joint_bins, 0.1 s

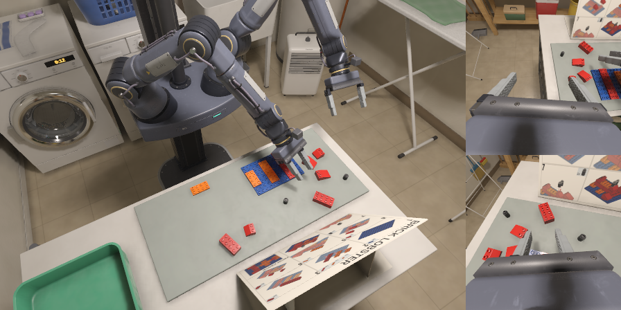R joints -51 71 -14 84 75 -22 125, 561 191 930, 72 22 -66, 30 -95 0, 48. L joints 27 20 -25 113 85 38 46, 458 451 1003, 75 -14 -64, -18 -98 0, 110. Torso joints 579. Base. Camera 909 -254 1748, -52 27 -81, 49 87 -2

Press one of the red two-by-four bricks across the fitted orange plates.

142 132 134 116 105 137 129 110 128 128 128 128 128 128 128 255 128 128 128 128
